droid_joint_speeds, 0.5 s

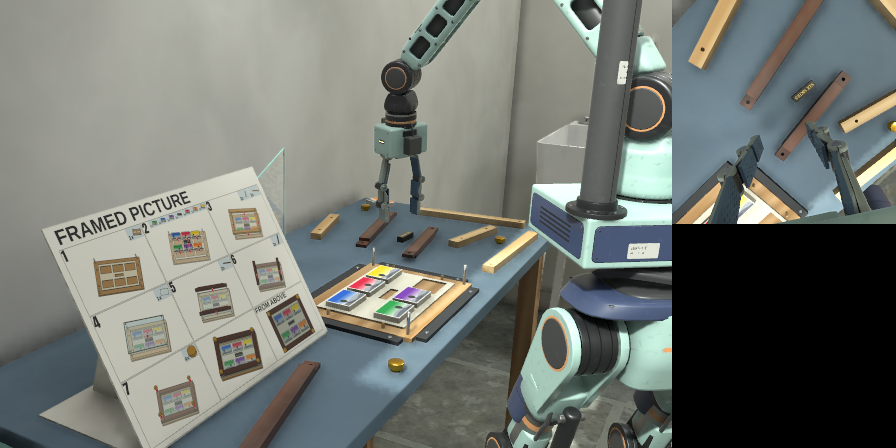R joints -41 36 7 107 -14 38 34, 379 333 95, 7 -5 -100, 41 -91 7, 69. Torso joints 386. Base. Camera -1103 680 516, 95 -13 -29, -13 -99 2

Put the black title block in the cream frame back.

[0.55, 0.29, 0.29, -0.30, -0.06, 0.07, -1.11, 0.50, 0.000, 0.000, 0.000, 0.000]
